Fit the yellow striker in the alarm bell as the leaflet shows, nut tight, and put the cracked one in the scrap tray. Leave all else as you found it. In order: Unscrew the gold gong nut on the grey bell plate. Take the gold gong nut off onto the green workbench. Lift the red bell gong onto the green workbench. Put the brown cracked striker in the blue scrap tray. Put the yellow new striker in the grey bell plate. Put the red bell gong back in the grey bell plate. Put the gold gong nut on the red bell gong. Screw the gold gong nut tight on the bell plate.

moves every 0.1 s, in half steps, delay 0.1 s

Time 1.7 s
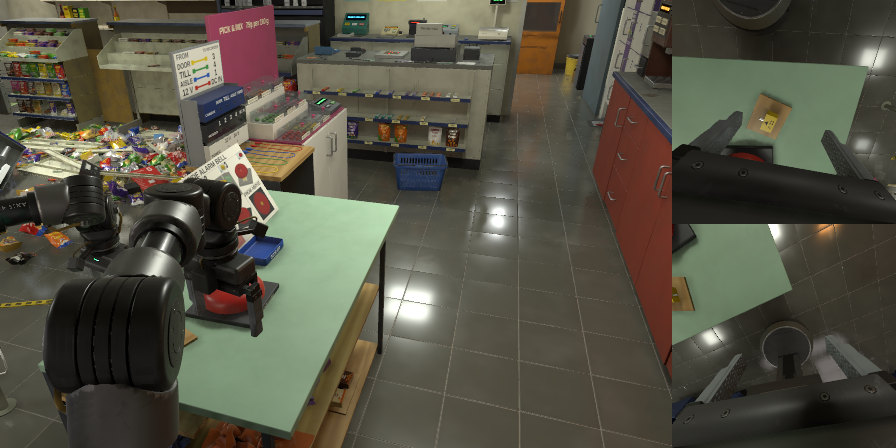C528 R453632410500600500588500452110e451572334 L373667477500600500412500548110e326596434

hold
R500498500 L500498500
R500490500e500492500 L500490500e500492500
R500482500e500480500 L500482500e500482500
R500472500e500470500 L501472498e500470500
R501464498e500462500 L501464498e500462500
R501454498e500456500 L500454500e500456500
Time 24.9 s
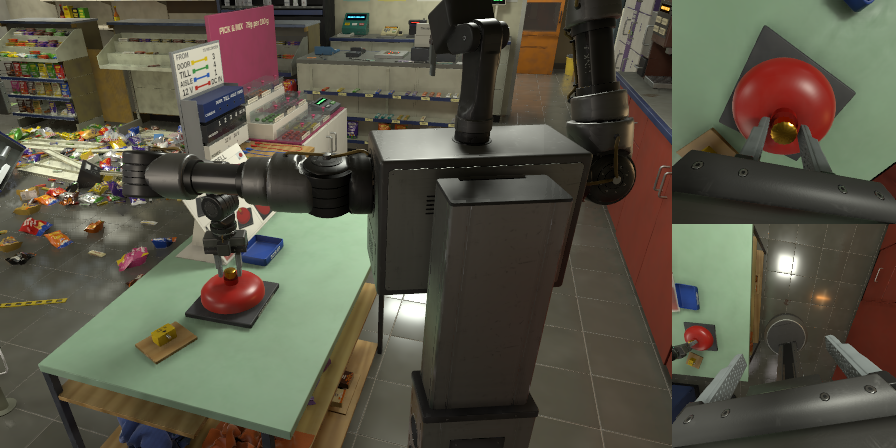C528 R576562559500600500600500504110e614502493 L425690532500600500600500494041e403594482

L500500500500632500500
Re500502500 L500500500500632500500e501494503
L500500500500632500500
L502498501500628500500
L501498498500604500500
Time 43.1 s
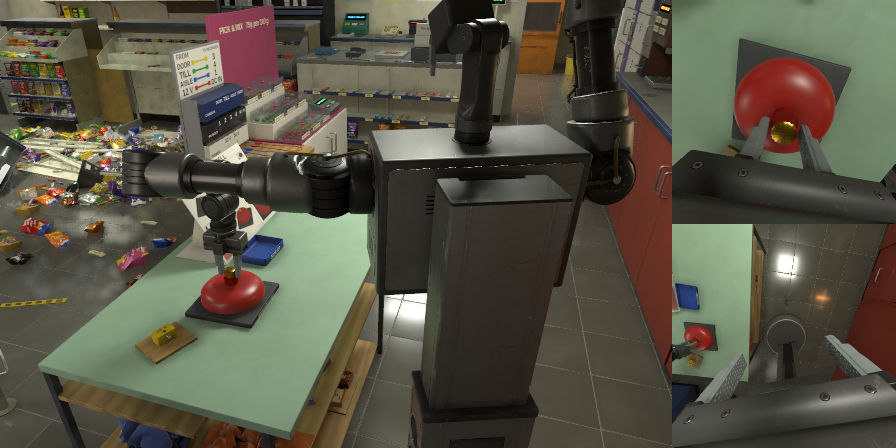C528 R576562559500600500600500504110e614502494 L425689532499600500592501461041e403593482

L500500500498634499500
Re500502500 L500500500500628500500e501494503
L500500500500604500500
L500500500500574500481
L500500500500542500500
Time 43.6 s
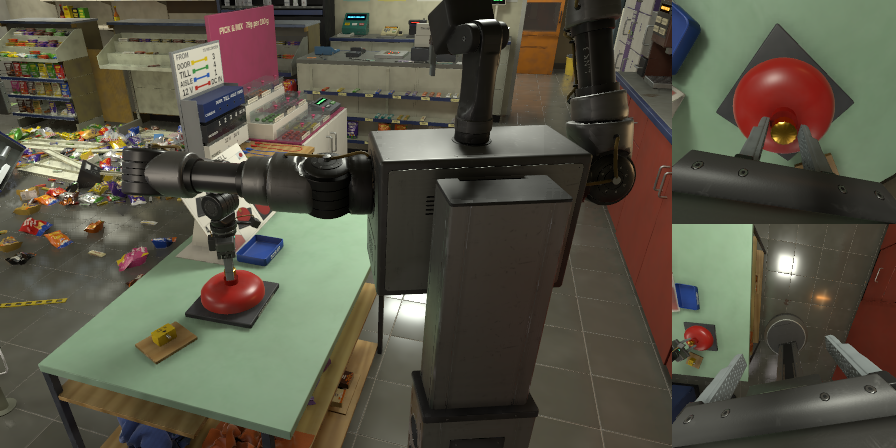C528 R576562559500600500600500504110e614503494 L425689532499600500511500401041e403592483

hold
L500500500500484500500
L500500500500450500500
L500500500500412500500
L500500500500386500500
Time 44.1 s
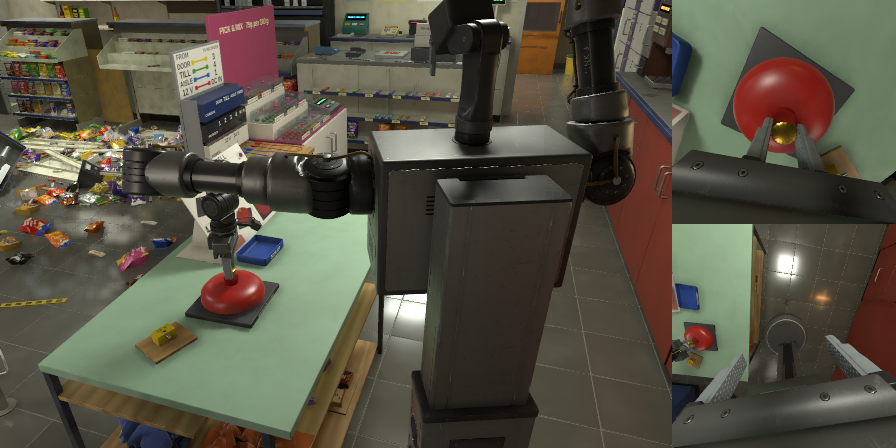C528 R576562559500600500600500504110e614502494 L425689532500600500514500401031e403593483

L500500500500372500500e499500497
L500500500500368500500
L500500500500368500500
L500500500502366501500
Re500502500 L500498500502366501500e500498500
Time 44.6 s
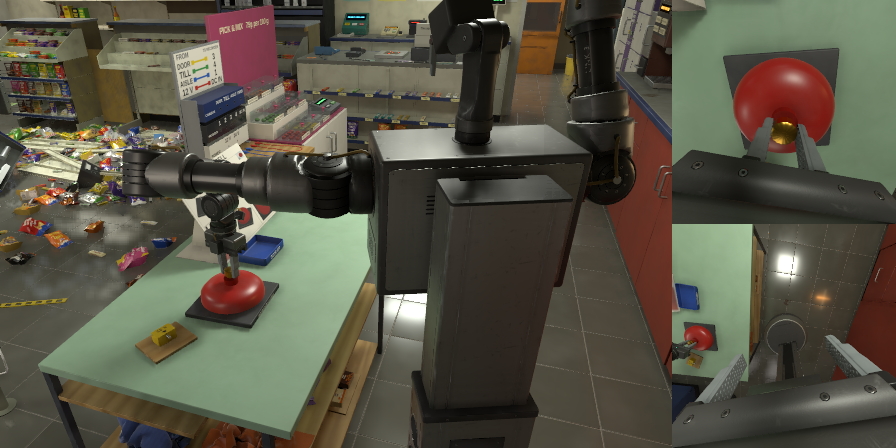C528 R576562559500600500600500504110e614502494 L425689532500600500589500455031e403593482

L500498500500368500500
L500498500500368500500
L500498500500366500500
L500498500500366500500
L500498500499368502500
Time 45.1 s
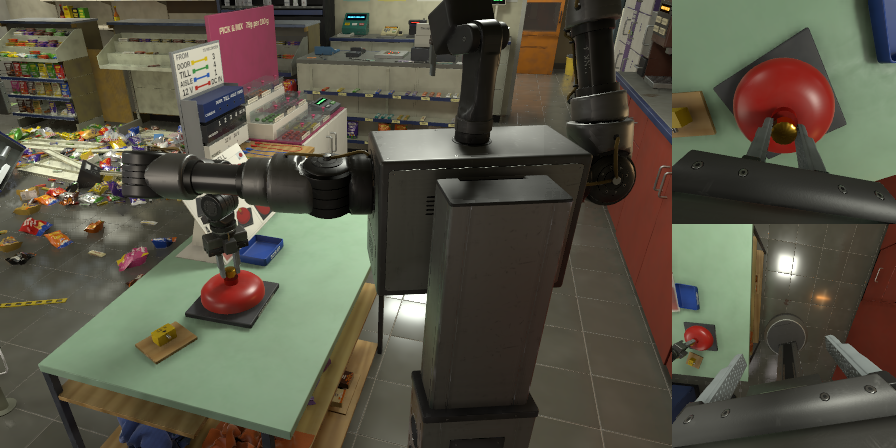C528 R576562559500600500600500504110e614502494 L425689532500600500572500569031e403594482

L500498500499368502500e499498502
L500498500499368502500
L500498500499366502500
L500498500500368500500
L500498500500366500500e499498502
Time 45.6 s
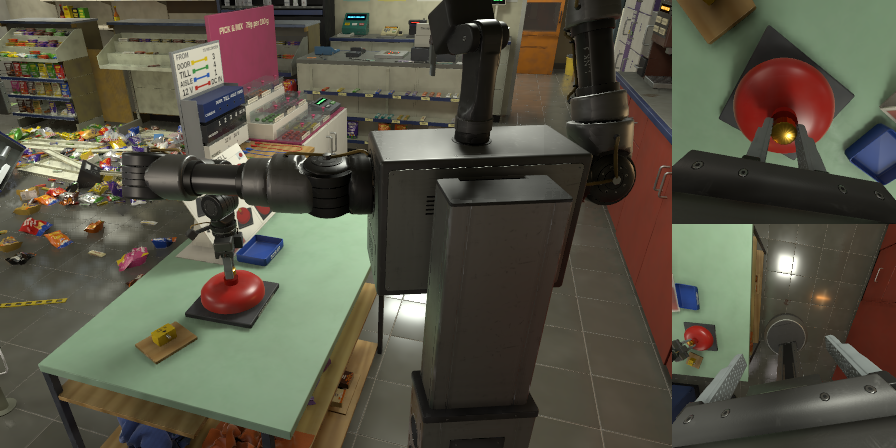C528 R576562559500600500600500504110e614502494 L425689532500600500480500598031e403594482

L500498500500368500500
L500498500500366500500
L500498500500368500500
L500496500500366500500
L501496498500372500500
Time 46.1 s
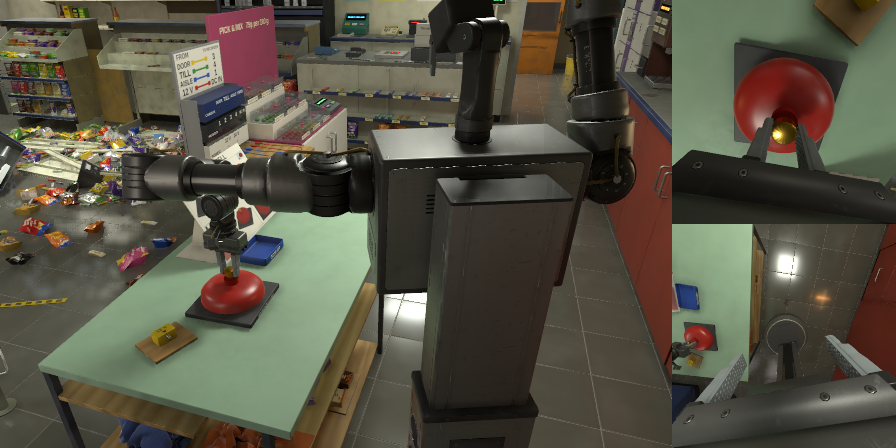C528 R576562559500600500600500504110e614502494 L425689532500600500403500524031e403594482

Re500502500 L501496498500394500500e499496502
L500496500500420500500
L500496500500454500500
L501498498
hold
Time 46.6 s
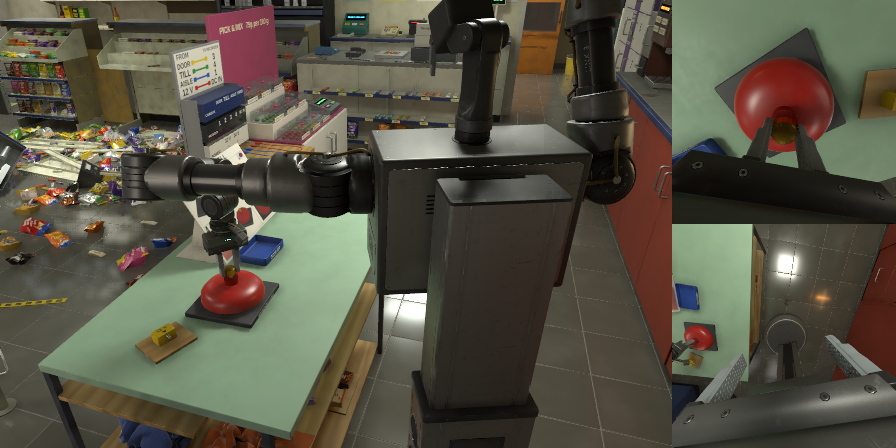C528 R576562559500600500600500504110e614502494 L425688532500600500415500447031e403594481

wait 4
L502498501
hold
hold
L500488500
L498478499500504500500
L486472501500518500500
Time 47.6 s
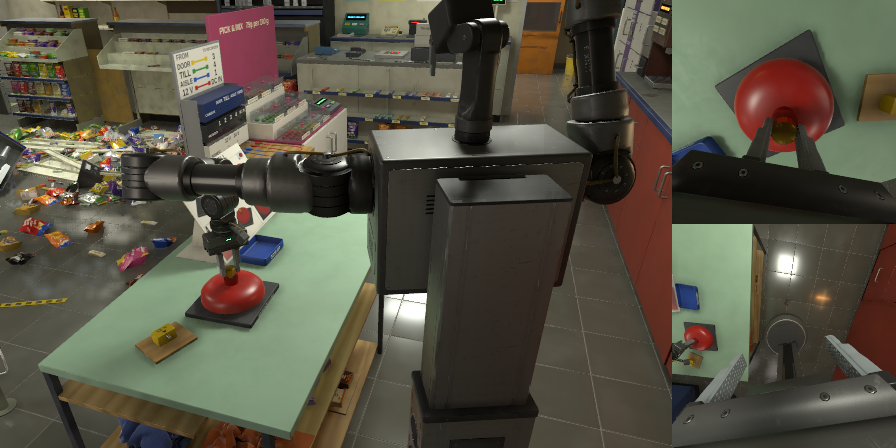C528 R576562559500600500600500504110e614502494 L425687532500600500416500446031e403594481

L466474504500538500500
L439494508500556500500
L416518508500568500500
L404540509499574502500
L401548510499574502500
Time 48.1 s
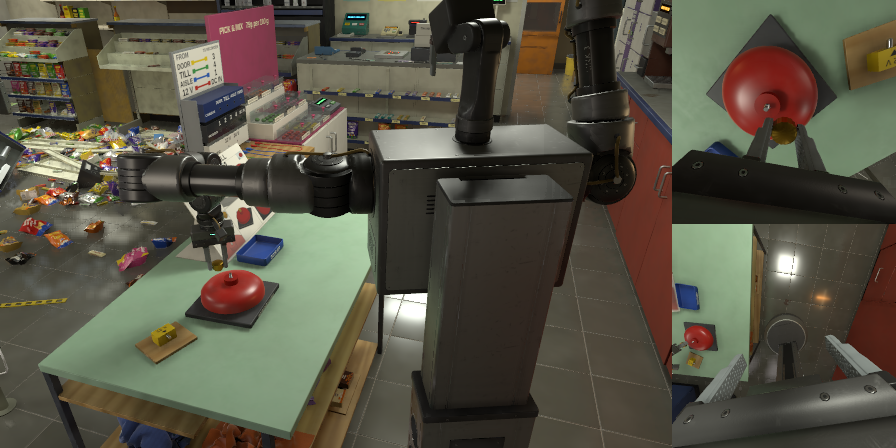C528 R576562559500600500600500504110e614502494 L412685534501600500401501484031e402594479

L406554510499574502500
L410556510502572501500e506512531
L418562508502568501500e510516540
L427562508502560501500e513518546
L447560505501548503500
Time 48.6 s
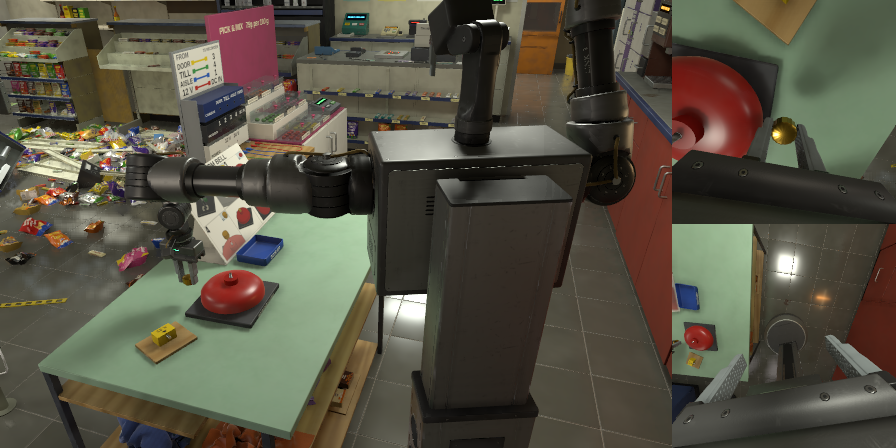C528 R576562559500600500600500504110e614503494 L392698536501600500407501538031e404597485

L468554505501536503500
L487540502502520501500
L497526501
hold
L501504498500500500513
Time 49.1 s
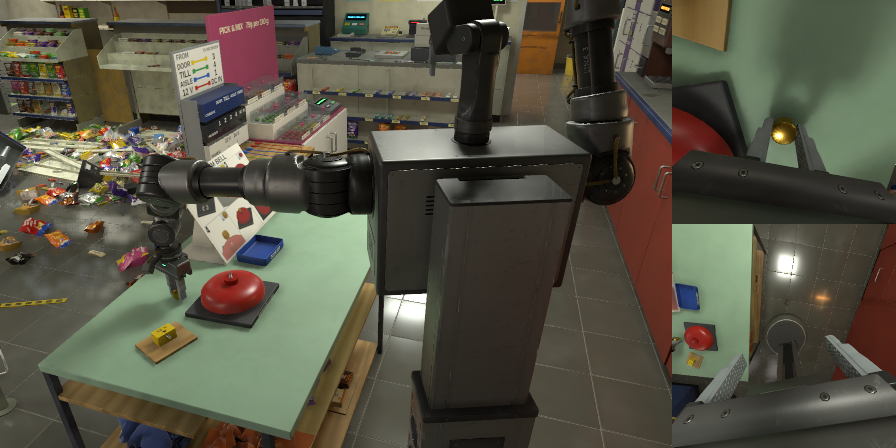C528 R576562559500600500600500504110e614503494 L384710536500600500420500561031e407602492

L500500500
hold
hold
hold
hold
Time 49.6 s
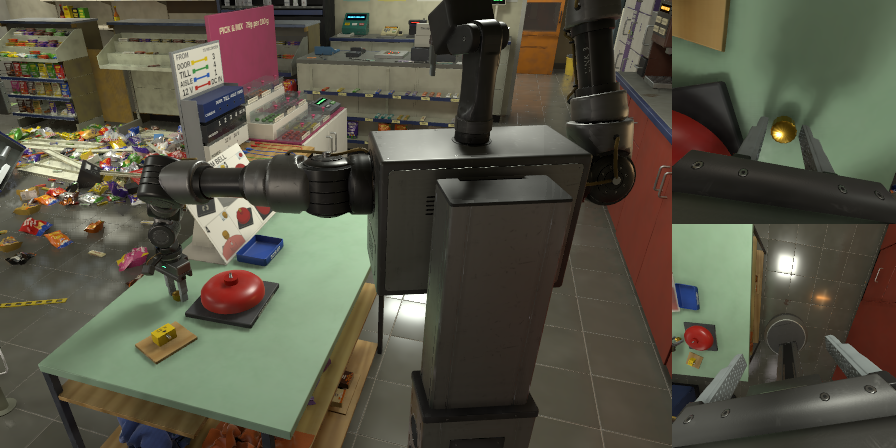C528 R576562559500600500600500504110e614503494 L384710536500600500420500561044e407602493

L500488500
L503474499500502500510
L510452499500514500500
L524438497500530500500
L550432496500554500500
L575436493500572500500
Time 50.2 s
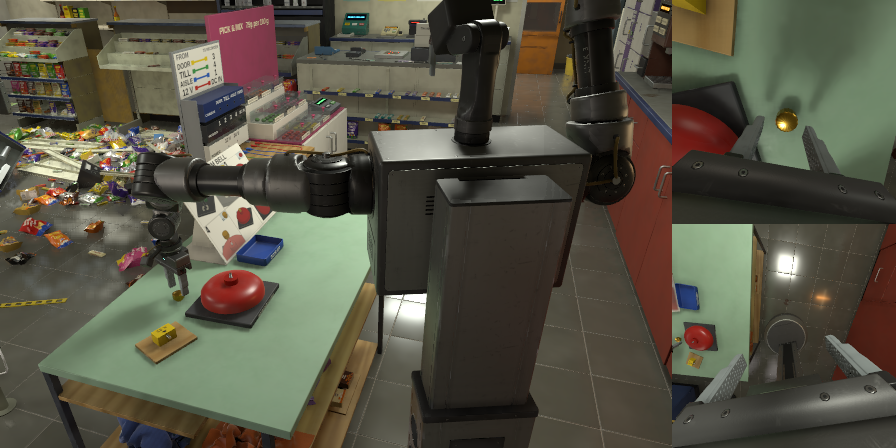C528 R576562559500600500600500504110e614503494 L386703536500600500426500568054e405598489

L593442489499586502500
L602448489497590501500
L606454490498590499500
L603460490498582499500
L594466490498570499500e502484501
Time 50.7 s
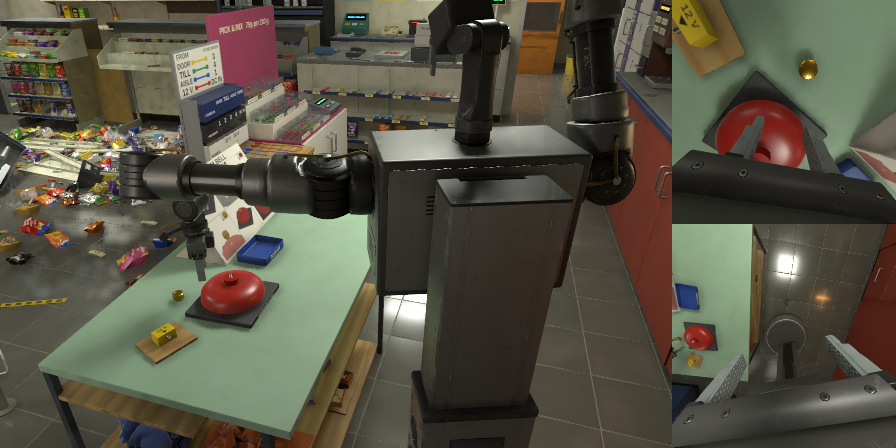C528 R576562559500600500600500504110e614503494 L407689534499600500486500599054e403593480

L580472491498554499500
L556478494499536497500
L536486497499522497500
L517494498
hold
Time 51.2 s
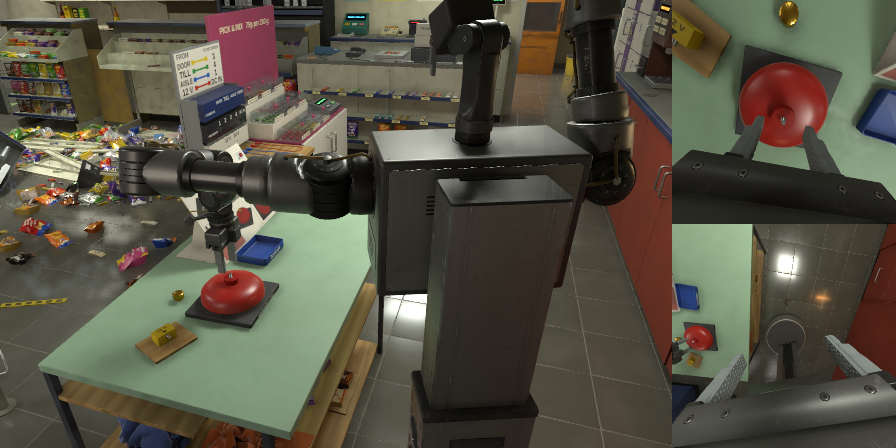C528 R576562559500600500600500504110e614503494 L424682532499600500528500596054e403591481

hold
L502500501500500500500
hold
L501504498
L501512498
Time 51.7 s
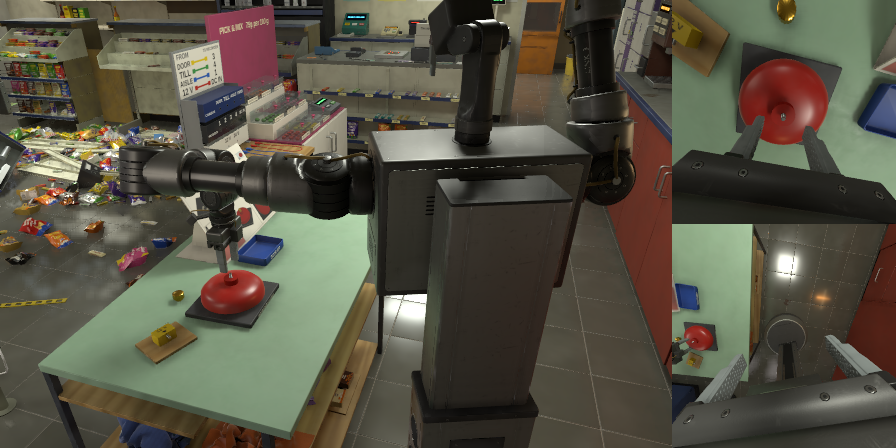C528 R576562559500600500600500504110e614503494 L425682532500600500529500596054e403591481

L499528497
L500544500
L500548500
L500542500
L500528500
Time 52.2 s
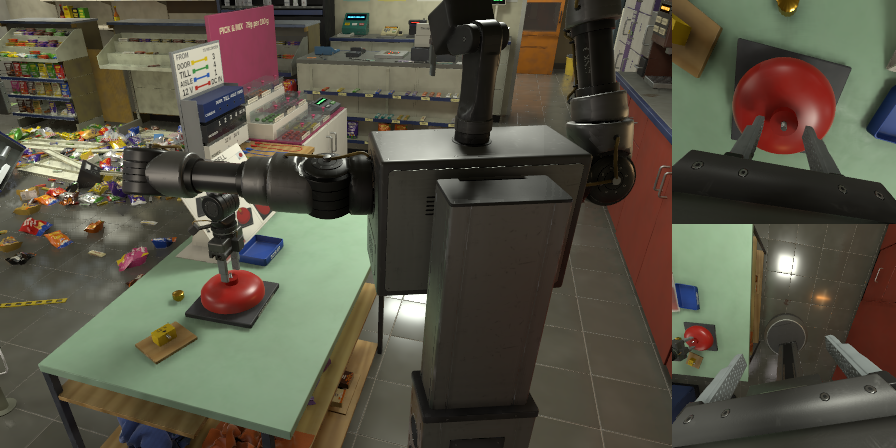C528 R576562559500600500600500504110e614503494 L425690532500600500529500596054e403592483

L500518500
L500510500500500500460
L500504500500500500460
L500502500500500500460
L500500500500500500460
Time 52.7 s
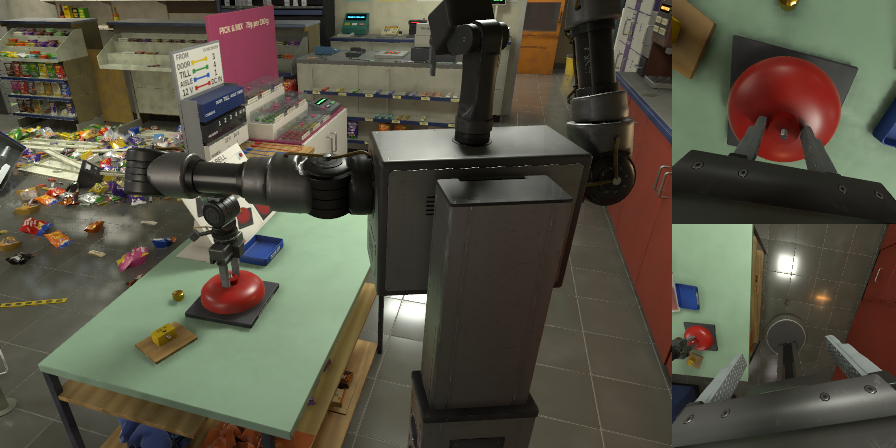C528 R576562559500600500600500504110e614503494 L425694532500600500529500596042e404594485

L500500500500500500462
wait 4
L500488500
L500470500
L502438501
L509412500
L536402506
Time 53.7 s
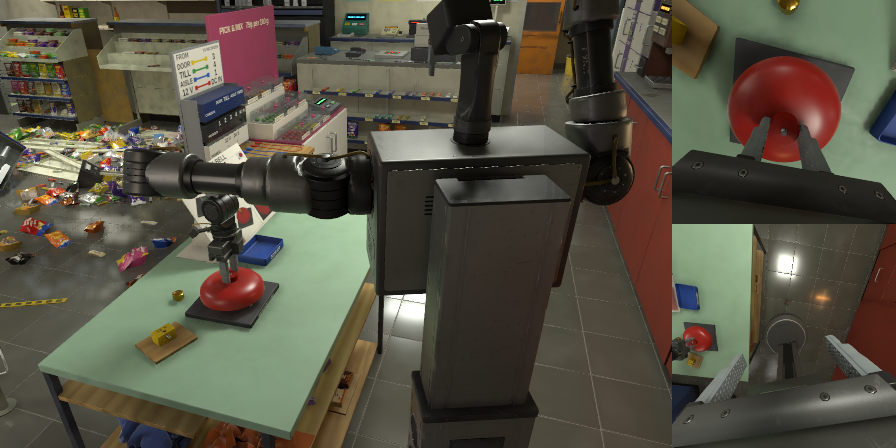C528 R575562560500600500600500504110e614503494 L425688532500600499529501596039e403592482

L569408508
L598432513
L612458516e524470573
L621480516e534466592
L622488514e545468602
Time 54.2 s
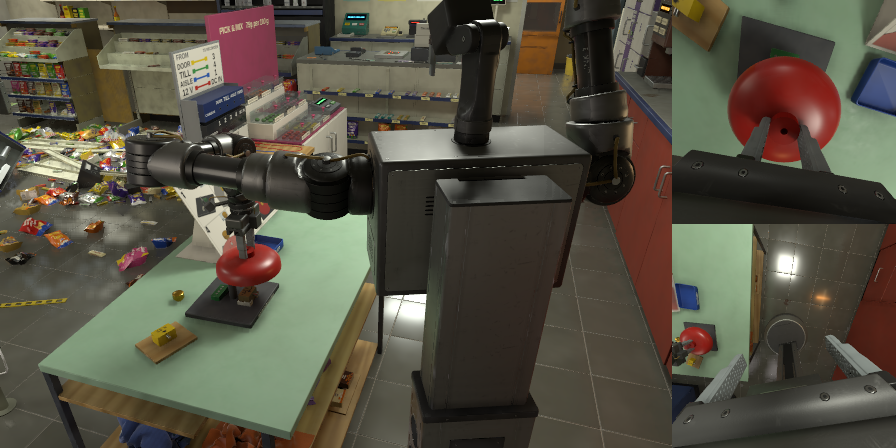C528 R576562559500600500600500504110e614503494 L441673534500600500529500596039e405587490

L623496513e553476607
L623506513501502498500e565486611
Re502500501 L616526513e570504609
Re502500501 L603546511e574524602
L583574507e566544584
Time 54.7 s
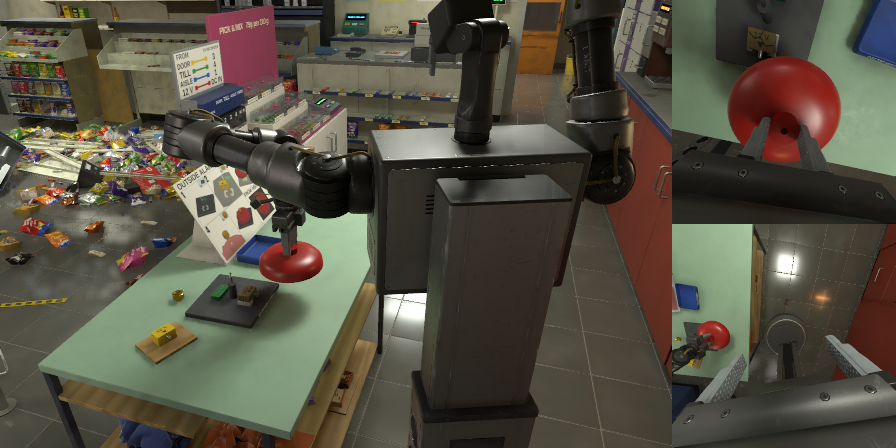C528 R576562559500600500600500504110e614502494 L470675538500600500529500596039e419583516

L559588505e552562563
L531590501e530572532
L513576500
L503552499
L501528498
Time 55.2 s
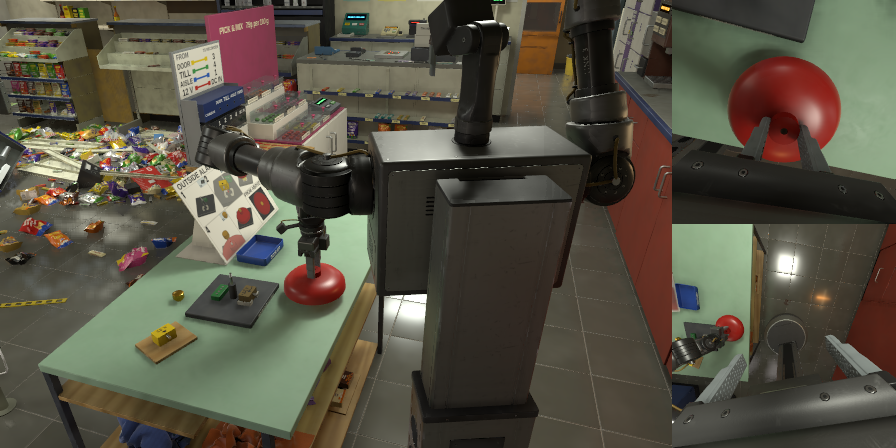C528 R576562560500600500600500504110e614503493 L483696539500600500529500596039e430598529

L501508498
L501504498500500500515
hold
hold
hold
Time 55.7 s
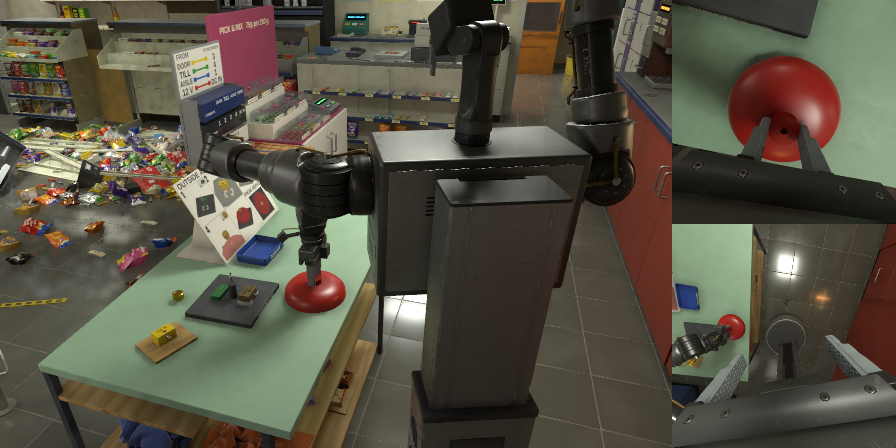C528 R576562559500600500600500504110e614503493 L483701539500600500529500596046e430601529

hold
hold
hold
hold
L500490500
L498476499500500500515
